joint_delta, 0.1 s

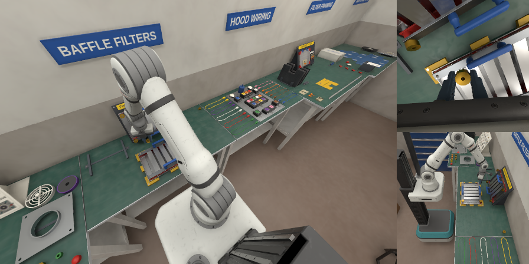R joints -11 35 110 -1 36 -146, 556 96 115, -1 -1 -100, -38 -92 1, 25. Torso joints 543. Base. Camera -12 107 769, 53 -36 -77, -56 -83 0

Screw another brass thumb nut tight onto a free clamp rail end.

R439510495501493482495
